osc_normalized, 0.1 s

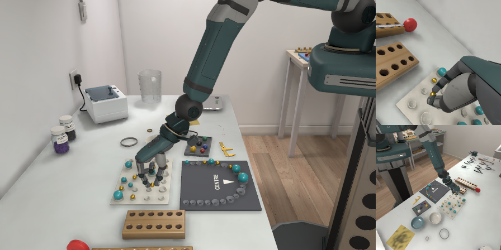R 519 432 51, -5 11 -99, 84 54 1, 2, tips 15 35 124, 16 58 126, 7 44 68. Camera 172 1036 570, 33 -83 -44, -93 -36 -1

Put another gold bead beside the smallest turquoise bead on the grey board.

[-0.025, -0.075, 0.011, -0.044, -0.052, 0.082, 1.00, 0.000, 0.000, 0.000, 0.000, 0.000, 0.000, 0.000, 0.000, 0.000]
